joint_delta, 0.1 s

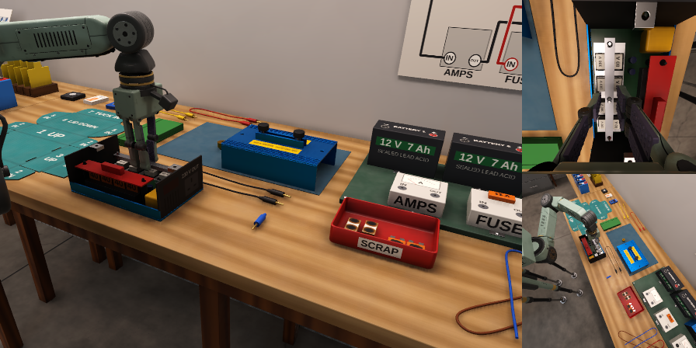R joints -67 104 71 128 66 95 26, 572 -4 865, -1 -2 -100, -100 0 1, 26. Torso joints 543. Base. Camera 9 -541 1209, 80 39 -45, 45 -89 3

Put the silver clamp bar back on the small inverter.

R522519482449480521517501 B500500500
